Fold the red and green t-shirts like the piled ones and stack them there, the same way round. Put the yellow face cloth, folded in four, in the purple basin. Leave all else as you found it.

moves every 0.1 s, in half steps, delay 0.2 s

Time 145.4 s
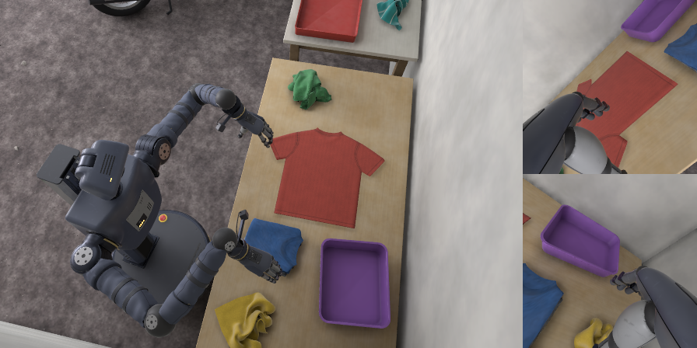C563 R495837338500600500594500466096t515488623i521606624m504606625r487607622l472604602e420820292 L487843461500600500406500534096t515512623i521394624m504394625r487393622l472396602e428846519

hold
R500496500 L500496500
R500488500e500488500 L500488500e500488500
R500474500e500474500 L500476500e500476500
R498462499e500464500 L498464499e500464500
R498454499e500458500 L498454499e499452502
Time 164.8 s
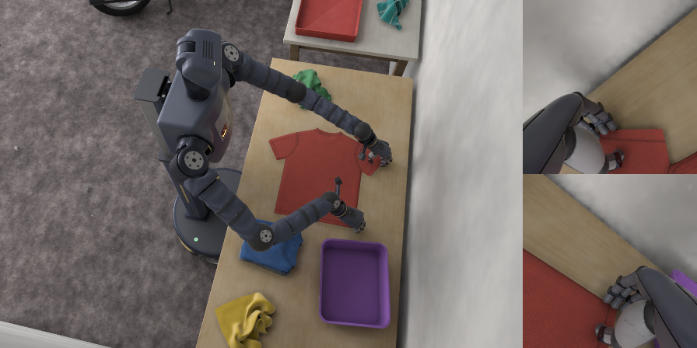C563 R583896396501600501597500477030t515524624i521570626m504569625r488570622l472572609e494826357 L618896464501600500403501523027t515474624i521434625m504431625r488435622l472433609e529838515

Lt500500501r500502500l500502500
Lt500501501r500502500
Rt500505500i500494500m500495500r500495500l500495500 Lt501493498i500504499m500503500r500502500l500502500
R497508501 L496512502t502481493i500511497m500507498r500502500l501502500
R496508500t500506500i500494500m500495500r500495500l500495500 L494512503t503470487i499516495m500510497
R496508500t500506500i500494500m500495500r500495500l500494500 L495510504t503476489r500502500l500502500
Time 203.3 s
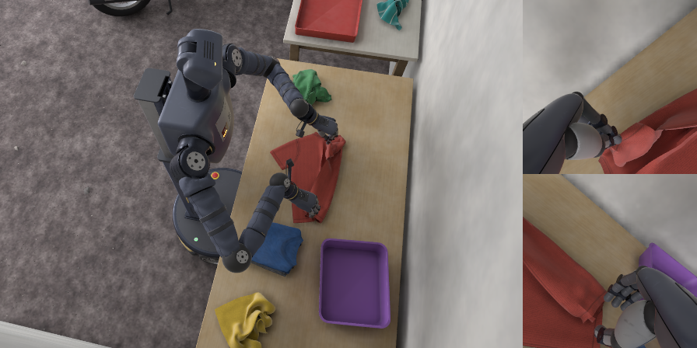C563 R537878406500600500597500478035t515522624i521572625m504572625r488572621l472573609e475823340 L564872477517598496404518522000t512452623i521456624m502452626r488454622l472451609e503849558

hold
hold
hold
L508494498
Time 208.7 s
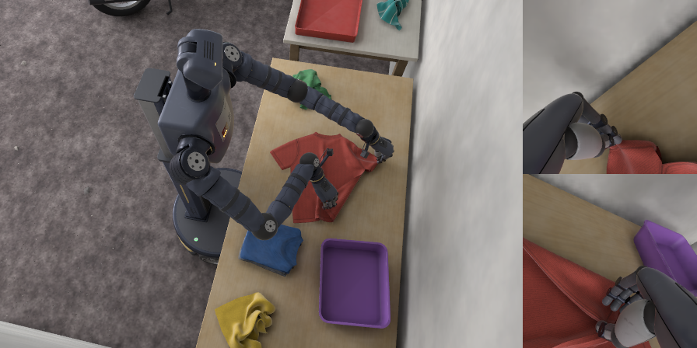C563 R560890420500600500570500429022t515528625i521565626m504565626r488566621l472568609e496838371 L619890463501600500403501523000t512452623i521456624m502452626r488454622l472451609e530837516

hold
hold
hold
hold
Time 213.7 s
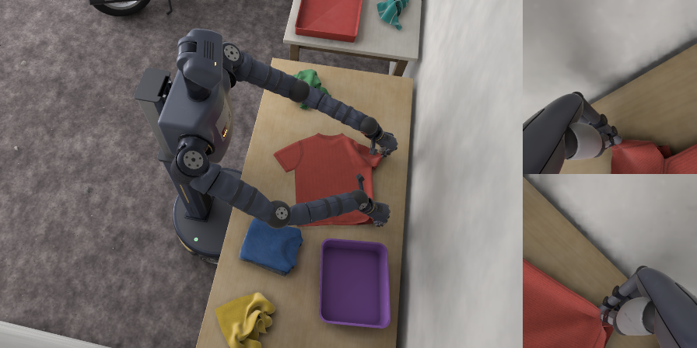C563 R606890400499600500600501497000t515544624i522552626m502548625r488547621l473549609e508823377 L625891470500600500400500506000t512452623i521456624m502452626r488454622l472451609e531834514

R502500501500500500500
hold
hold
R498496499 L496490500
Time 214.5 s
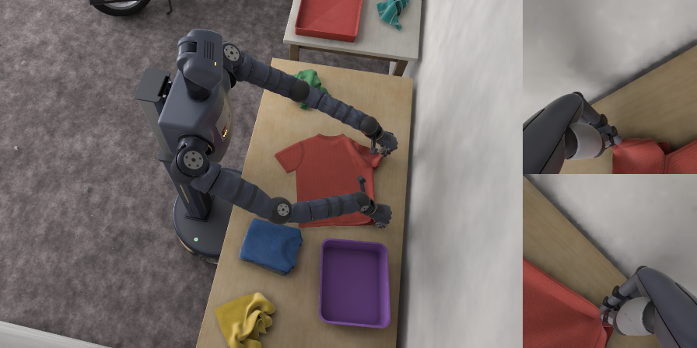C563 R608892399500600500600500498000t515544624i522552626m502548625r488547621l473549609e509823379 L624889471500600500400500505000t512452623i521456624m502452626r488454622l472451609e531835515

R487482499 L472454500
R486484501500498500500 L470458499502498501500e497500528
R484486500 L469462498
R484488500 L465466500500498500500
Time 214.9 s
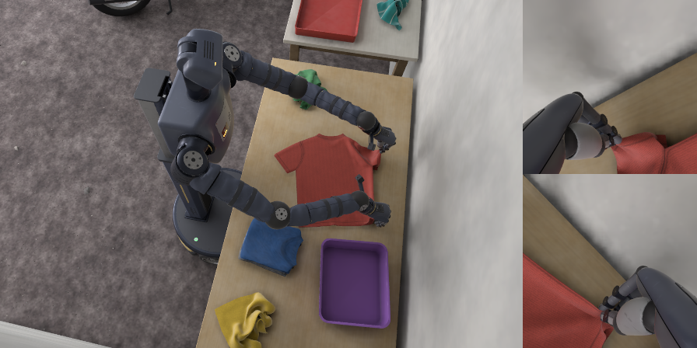C563 R606888399500600500600500500000t515544624i522552626m502548625r488547621l473549609e507822375 L620880471500600500400500503000t512452623i521456624m502452626r488454622l472451609e530836520

R482488499501498498500 L461470500498498499500
R479490499500500496500 L454472499499496497500
R478490498500500496500 L450474498500496496500
R477490500500500493500e482498468 L445478498501498494500
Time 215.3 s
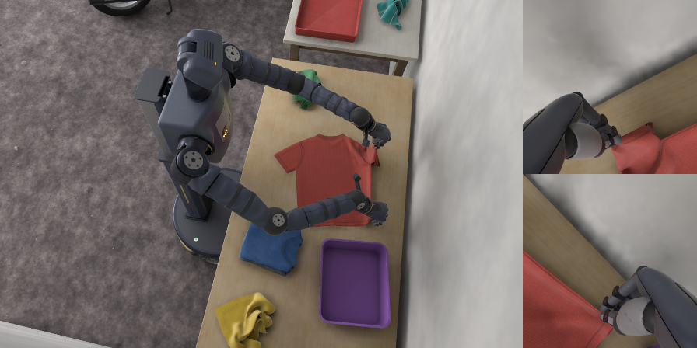C563 R603886399500600500600500501000t515544624i522552626m502548625r488547621l473549609e505822369 L612873471501600500400501502000t512452623i521456624m502452626r488454622l472451609e529837526

R475492499500500493500e480498467 L444482500501498494500
R475494499501500494500 L445486498500498493500
R475498499501500494500 L447492499500498493500
R475500499501500491500 L445500498501500494500
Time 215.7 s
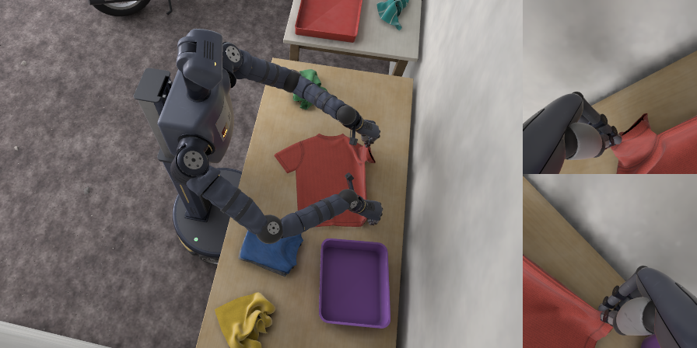C563 R598884399506600500600494501000t515544624i522552626m502548625r488547621l473549609e500822362 L601868470506600500400506499000t512452623i521456624m502452626r488454622l472451609e525841532

R475504499501498491500 L444506500500500493500
R474506501502498489500 L443512499501500491500e473518526
R472508500500500488500 L443518499502500489500
R473510498500500488500 L445522498502500489500
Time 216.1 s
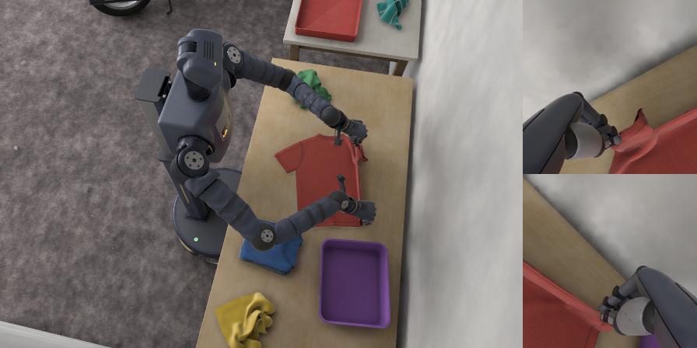C563 R593884399512599500599488501000t515544624i522552626m502548625r488547621l473549609e495824357 L589867470512599500401512499000t512452623i521456624m502452626r488454622l472451609e519846537

R477512500500500488500 L448524497499500490500
R479512499502500489500 L453526498499500490500
R481512501501500491500 L459530499501500491500
R482514499499500490500e480512491 L463534499501500491500
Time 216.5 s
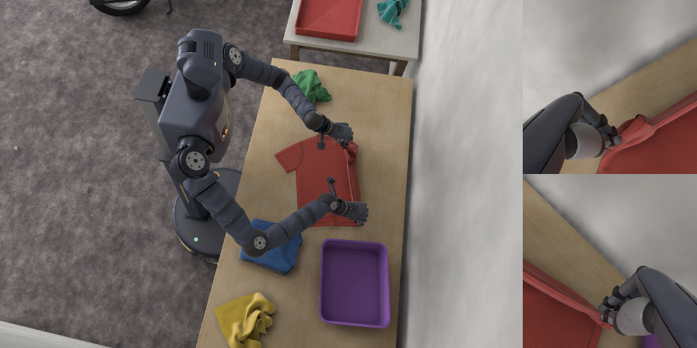C563 R588886399520598500598480501000t515544624i522552626m502548625r488547621l473549609e489828353 L578871470520598500402520498000t512452623i521456624m502451626r488454622l472451609e512850542

R484516500499500490500 L468538500501500491500
R487518499501500491500 L470542499501502491500
R488518500501500491500 L474548501501500491500
R491518499500500493500 L478548501500500493500e476510509
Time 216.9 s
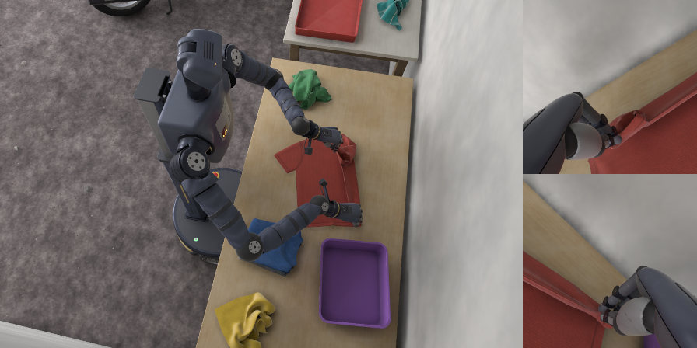C563 R584888399527596500596473501000t515544624i522552626m502548625r488547621l473549609e484831351 L570879470527596500404527499000t512452623i521456624m502451626r488454622l472451609e505855545

R493516500501500494500 L484544500501500494500
R495514501500500496500 L489536498500500496500t507471484
R496510500499500497500 L494526499499500497500
L496512500
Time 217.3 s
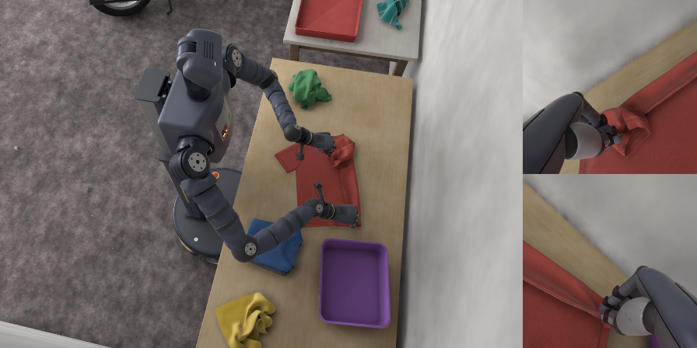C563 R582892399533594500594467501000t515544624i522552626m502548625r488547621l473549609e480836351 L565888470533594501406533499000t512450623i521455624m502452626r488454622l472451609e500857547

Lt503507502i500495502m502497500r500495500l500496500
hold
Lt502507501
Li500497501
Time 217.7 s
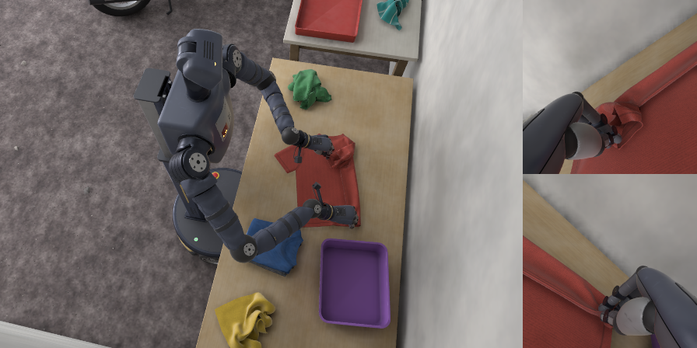C563 R582893399534594500594466501000t515544624i522552626m502548625r488547621l473549609e479837351 L564892470534594500406534499000t512449623i521455624m502452626r488454622l472451609e498858547

Lt501507501i501497501
R500500500 Lt501505501i501497501m499500500
Lt500505501i502497501m499499500
hold
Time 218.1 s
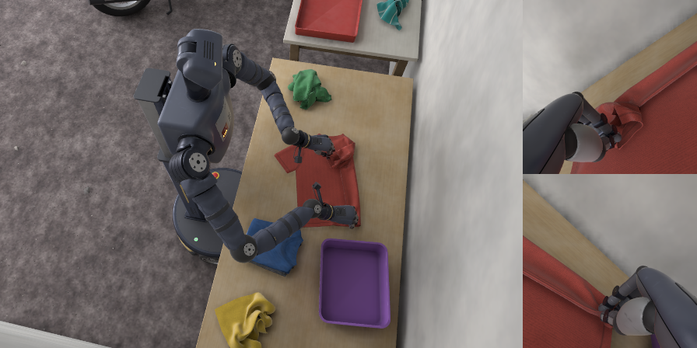C563 R582893399534594500594466501000t515544624i522552626m502548625r488547621l473549609e479837351 L564892470534594500406534499000t513452622i522453625m504450626r488449622l472447609e498858547

Lt500505500i502496501
Lt499504500
Lt499503500
hold
L498500503
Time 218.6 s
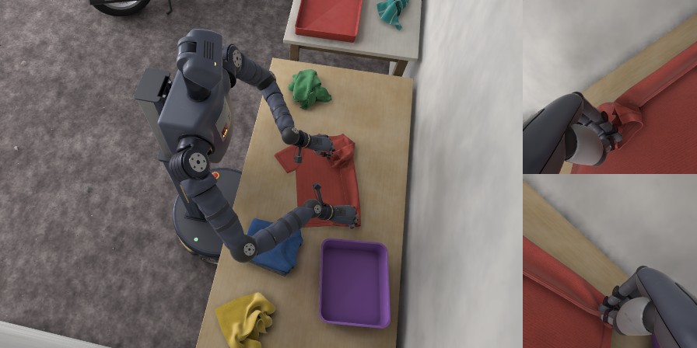C563 R582893399534594500594466501000t515544624i522552626m502548625r488547621l473549609e479837351 L564892470534594500406534499000t513453621i523452625m503450625r488449622l472447609e498858547

L495500504
L492502505m499498501
L490502506
L489502507
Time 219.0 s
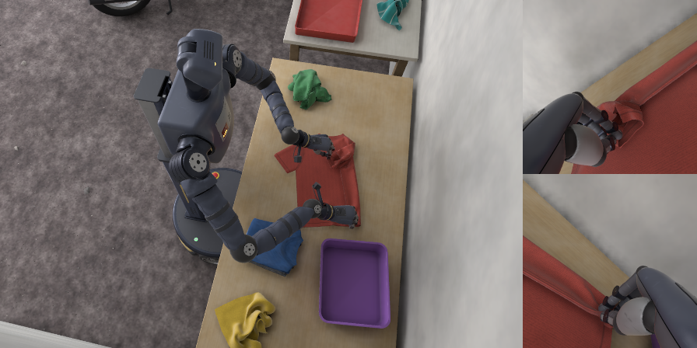C563 R582893399534594500594466501000t515544624i522552626m502548625r488547621l473549609e479837351 L564892471534594500406534499000t513453621i524450625m503450625r488449622l472447609e497858547

L489502507
L489502507
L491502507
L494502506
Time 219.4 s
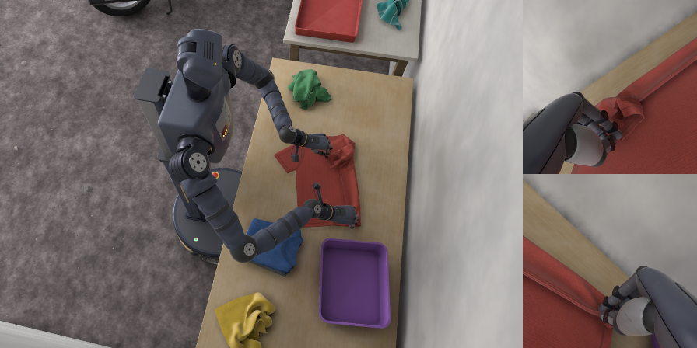C563 R582893399534594500594466501000t515544624i522552626m502548625r488547621l473549609e479837351 L561892472534594500406534499000t513453621i524449626m502449626r488449622l472447609e496858549

L496500502i500501500
Lm501500500
hold
Li499501500
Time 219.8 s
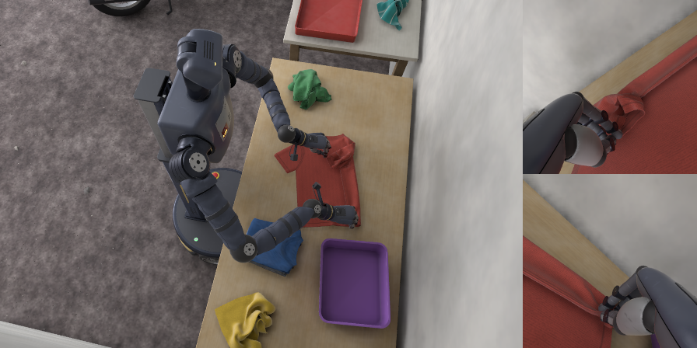C563 R582893399534594500594466501000t515544624i522552626m502548625r488547621l473549609e479837351 L560893473534594500406534499000t512453621i524449626m502448626r488449622l472447609e495858550

Lt499501501m500501500
R500500500501500503500t505531484i497479491m503492496r499501500l499502500 L499498502t499502501i499500500m499500500r500499500l500499501
R502500501500500507500t503514492i498494497m502501498r499508501l500505500 L499494502500502504500t499509502i501495501m499494501r499494500l499494501
R504500500499500513500t501492499i499508499m501514500r499518502l499516501 L496492502500502507500t499517502i501486502m499489501r499489500l500490501
R504500500500500516500t500483500i499515500m500518500r500521502l500517500 L498492503500500507500t499519501i500485500m499487500r499486500l500489500
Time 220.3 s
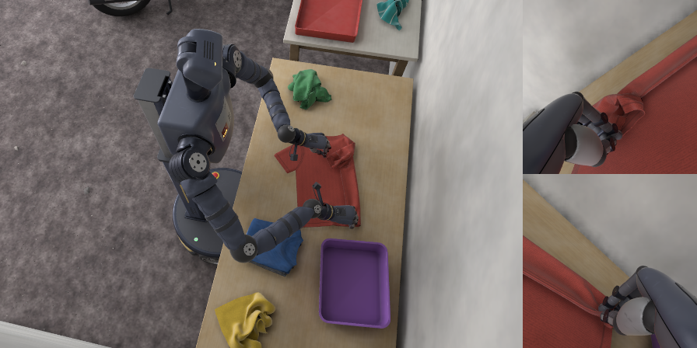C563 R582893399534594500594466501000t515544624i522552626m502548625r488547621l473549609e479837351 L560893473534594500406534499000t512454621i524450626m503448626r488449622l472447609e495858550

R503500499500500516500t501482500i500516498m501517500r501513500l500512500 L498492503500500507500t500513501m500489500r500491500
R503500499500500516500t500486501m500509500r501505498l501507499 L499490502500500507500t501506500i499492499m501494499r501494500l501493499
R503500499500500516500t500495500i500504499m500503500l500504500 L497490501500500507500t502501500i499495499m502498499
R502498501500500516500t500500501i500500501m500499500 L498492503499500509500i499498500
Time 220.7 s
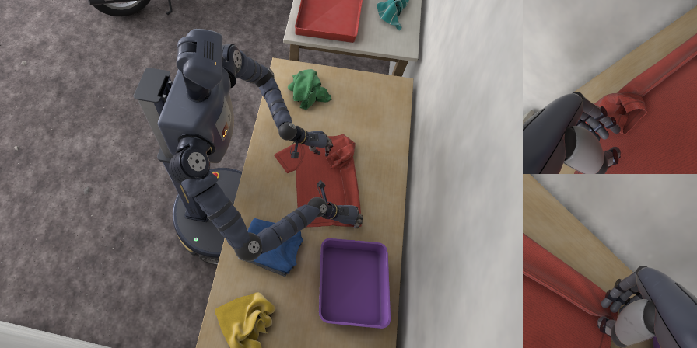C563 R582894399523597500597477501020t515530624i521564626m504565625r487567623l472566610e484833352 L559891474529596500404529500021t511472623i523438627m501435627r487435622l472435610e496857551

R502500501498500515500t500501500 L498492503499500509500t502500501l500499500
R504500500499500513500t500501500 L498490503500500507500i499500500
R503500499500500512500i500499500 L496492502500500504500e510492503
R500500500500500507500
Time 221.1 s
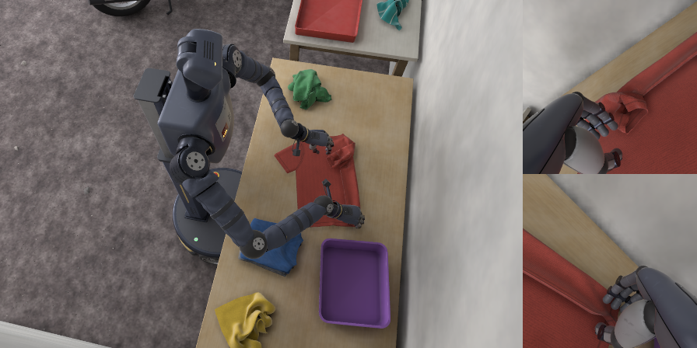C563 R582894399511599500599489501027t515526625i521568626m504567625r488568621l472570609e488829353 L559889474523597500403523500025t513473623i522433626m503433626r488433622l473431609e497857551

Lt501499500
L500500500m501501499
hold
R497498501 L500498500501500503500
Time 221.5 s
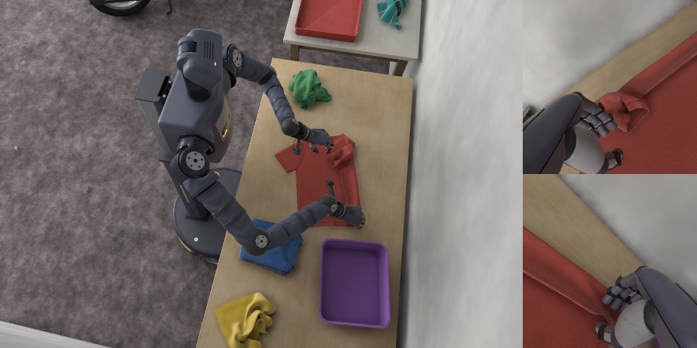C563 R582894399505600500600495501026t515526624i521568626m504567625r488568621l472570609e490828354 L558888474521598500402521500025t514473624i522433626m503433626r488433622l472431609e498855551

R490500501501500503500 L500494500500500504500
R479500499500500504500e496492491 L499488502500500507500
R470500499499500506500e492490486 L499484506500500512500
R466498499499500506500 L498480508499500513500
R459498499500500504500 L494476510500500516500
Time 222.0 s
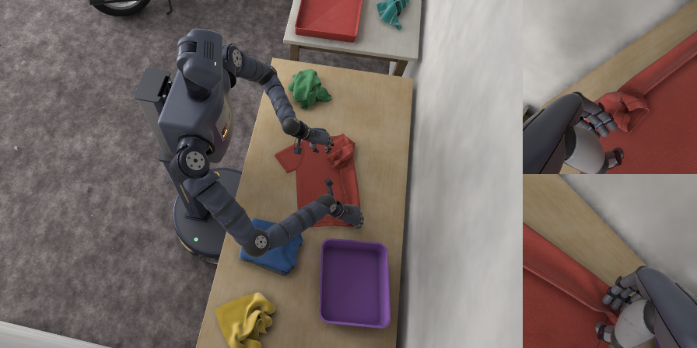C563 R580894399504600500600496501026t515526624i521568626m504567625r488568621l472570609e490827353 L558887475518598500402518500024t515473624i522433626m504434625r488433622l472431609e499855551

R456492500501500503500 L493474512501500519500
R457480498 L492476514501500519500
R459474499 L495480513499500513500
R461472500 L496488511
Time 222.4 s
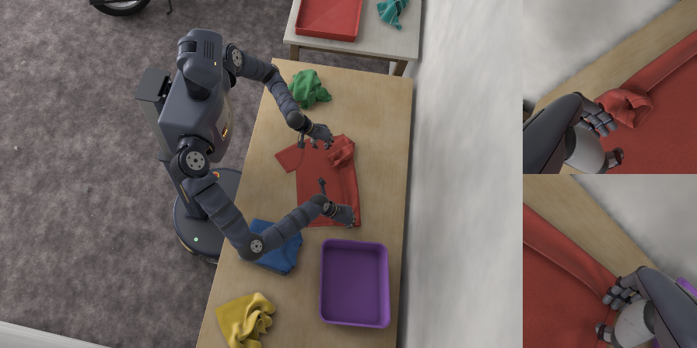C563 R571893399501600500600499501026t515526624i521568626m504567625r488568621l472570609e485826349 L557882477506600500400506499024t515473624i522433626m504434625r488433622l472431609e502853551

R460474502 L496492507
R459476499 L497494505
R457476498
R459474499e479480476 L499496502
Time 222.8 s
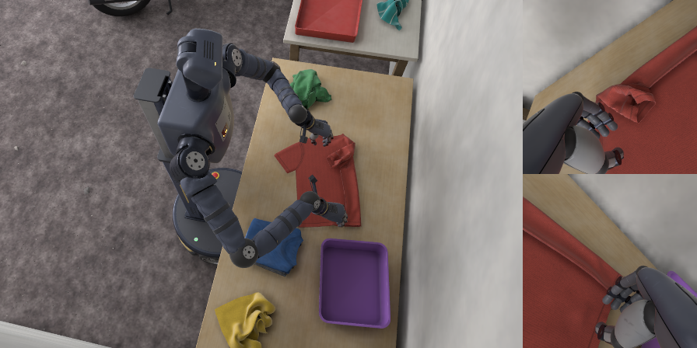C563 R563887399501600500600499501026t515526624i521568626m504567625r488568621l472570609e480824343 L555879479500600500400500499024t515473624i522433626m504434625r488433622l472431609e503852553

R461476500 L499496502
R465480500
R470484499
R478488498
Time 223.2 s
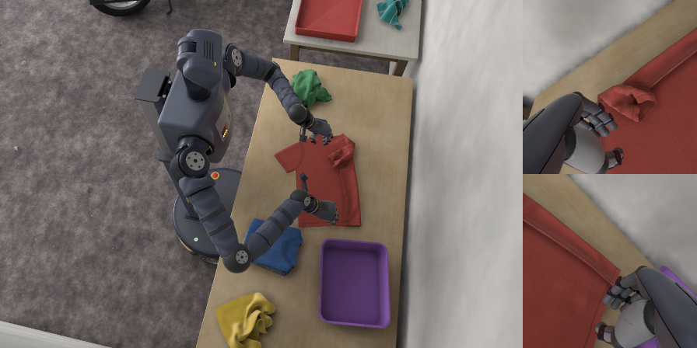C563 R554882399501600500600499501026t515526624i521568626m504567625r488568621l472570609e475821339 L555878480500600500400500499024t515473624i522433626m504434625r488433622l472431609e503851553

R487492499 L500500500
hold
hold
hold
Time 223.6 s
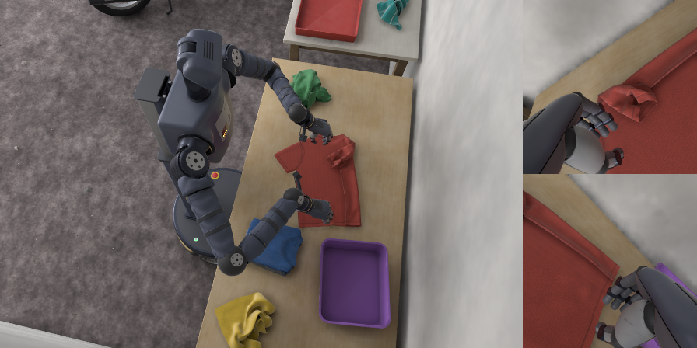C563 R548879399501600500600499501026t515526624i521568626m504567625r488568621l472570609e472820336 L555878480500600500400500499024t515473624i522433626m504434625r488433622l472431609e503851553

L504500500500504500500t501499500i499503499r500502500l500502500
L511500502500512500500t501493499i499506499m500501500
L518500501500520500500t500498500i500503499m500500501
L522500502500526500500t501492498i500505499m500502500
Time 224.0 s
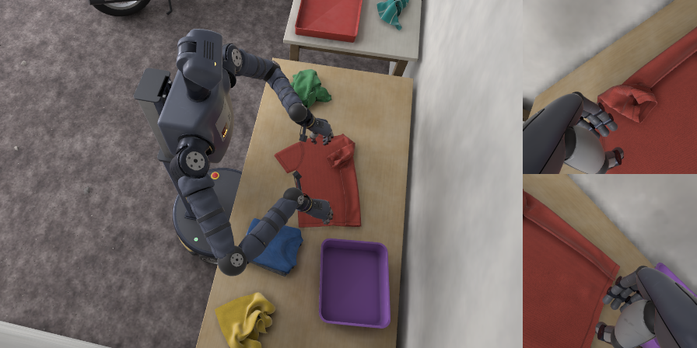C563 R548879399500600500600500501026t515526624i521568626m504567625r488568621l472570609e472820336 L556878480500600500400500502023t515472624i521435625m504434625r488434622l472432609e503851553

L527500502500530500500t499500500i500499500m500501500
L528500503500532500500t500502501i500498501
L528500503499532502500
L530502501499532502500
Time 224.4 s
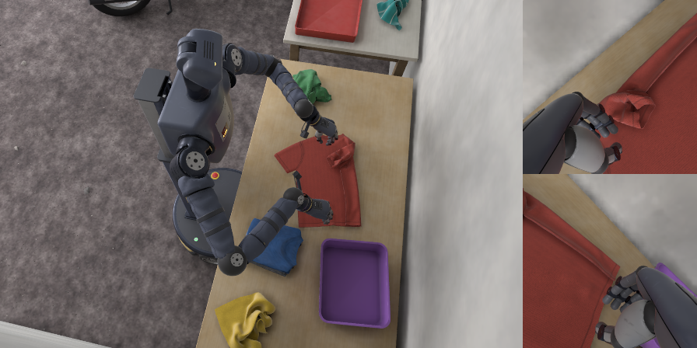C563 R549879399500600500600500501026t515526624i521568626m504567625r488568621l472570609e472820336 L561878480500600501402500522015t515467623i521438625m504435625r488435622l472433609e505847557

L528504500498532499500t500501500
L527504502498530499500
L524504503498530499500
L522504502498528499500
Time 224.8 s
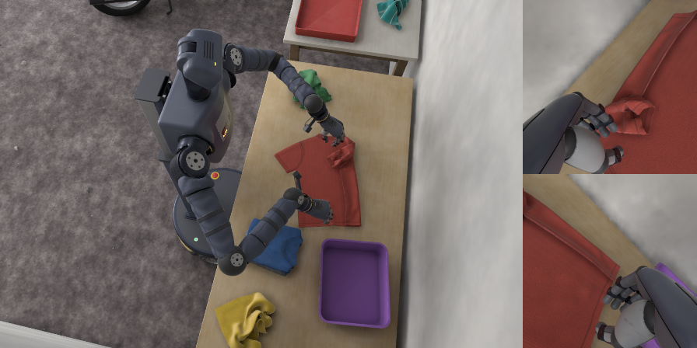C563 R549879399500600500600500501026t515526624i521568626m504567625r488568621l472570609e472820336 L567879480499600500411499545020t515471624i521436626m504435625r488435622l472433609e507843561

L522504502500526500500
L521506501500526500500
L519508499500526500500
L516508500500524500500
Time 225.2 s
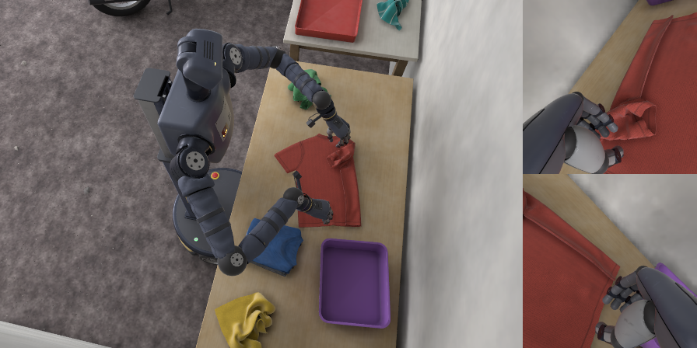C563 R548879399500600500600500501026t515526624i521568626m504567625r488568621l472570609e472820336 L572880480499600500422499563020t515471624i521436626m504435625r488435622l472433609e509839562

L516506500498524499500
L514510499498522499500
L514512499500520500500
L513514498500520500500
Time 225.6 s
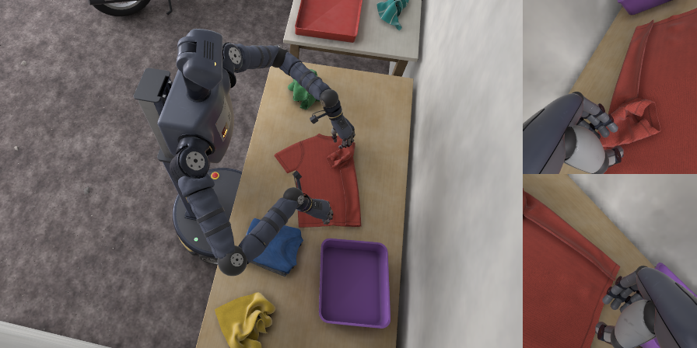C563 R548879399500600500600500501026t515526624i521568626m504567625r488568621l472570609e472820336 L576882480500600500435500576020t515471624i521436626m504435625r488435622l472433609e512837562

L512524500500520500500
L509536501500518500500
L507542500500514500500
L504542500500512500500
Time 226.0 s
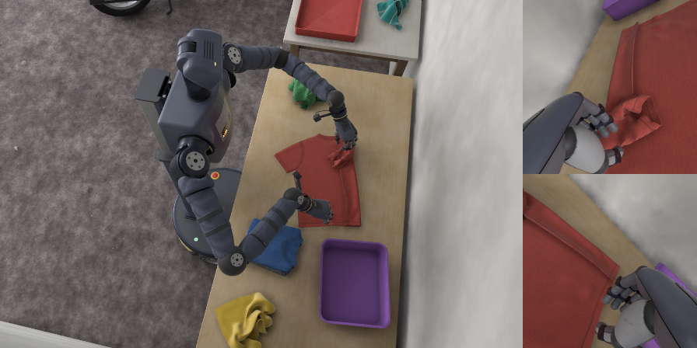C563 R549879399500600500600500501026t515526624i521568626m504567625r488568621l472570609e472820336 L579886480499600500447499585020t515471624i521436626m504435625r488435622l472433609e514837560

L504532500500508500500
L503520499500506500500
L500510500
hold
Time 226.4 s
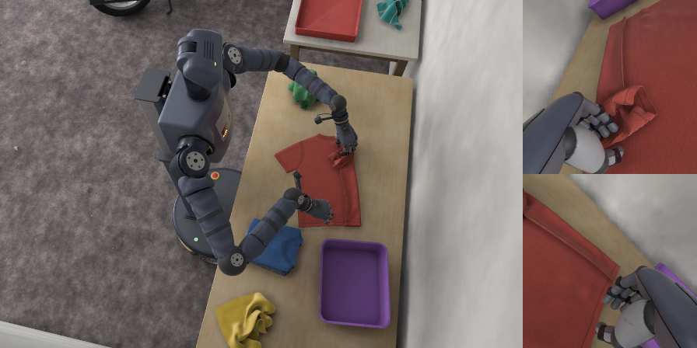C563 R549879399500600500600500501026t515526624i521568626m504567625r488568621l472570609e472820336 L580894480499600500454499589020t515471624i521436626m504435625r488435622l472433609e514839557

hold
L500500500
Lt500496500i500505500m500504500r500504500l500504500
Lt500495500i500506500m500505500r500505500l500505500
Li500507499r500505500l500505500
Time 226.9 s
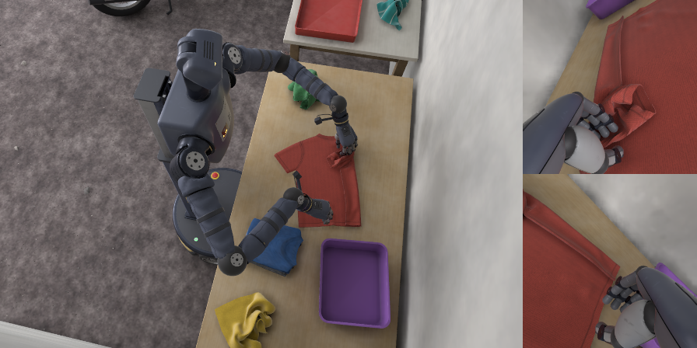C563 R548879399500600500600500501026t515526624i521568626m504567625r488568621l472570609e472820336 L580895480499600500455499589020t515471624i521436626m504436625r488435622l472433609e514839557

Lt500496500i500507499m500505500r500505500l500505500
Lt500496500i500506500m500505500r500505500l500505500
Lt500496500m500505500r500505500l500505500
Lt500496500i500505500m500505500r500505500l500505500
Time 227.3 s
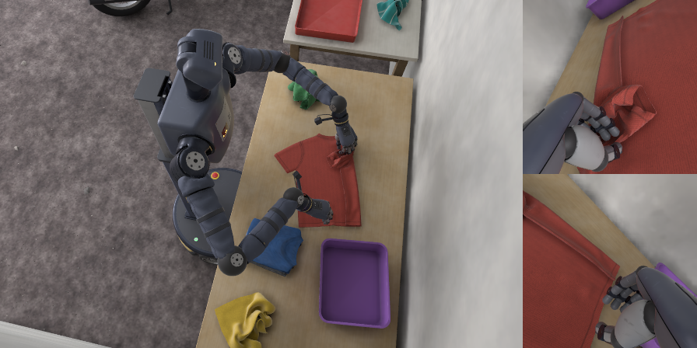C563 R548879399500600500600500501026t515526624i521568626m504567625r488568621l472570609e472820336 L580895480499600500455499589007t515465624i521444625m504442625r488441622l472440609e514839557

Lt500496500i500506499m500505500r500505500l500505500
Lt500495500i500507498m500505500r500505500l501505500
Lt500494500m500506500r500505500l501505500
Lt500492499m500506499r500505500l500504500
